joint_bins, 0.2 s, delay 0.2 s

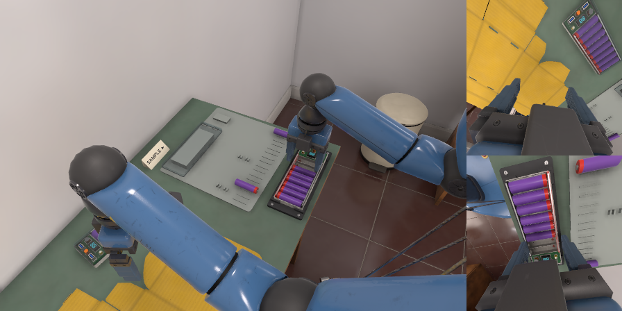R joints 17 -14 119 0 -106 -99, 335 -293 57, 0 0 -100, 99 -14 0, 67. L joints -12 27 86 0 -112 32, 571 110 148, 0 0 -100, 33 -94 0, 94. Torso joints 689. Camera 286 310 717, 26 -62 -74, -93 -35 -3

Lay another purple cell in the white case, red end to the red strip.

145 153 100 128 132 112 194 128 127 129 128 128 128 255 128
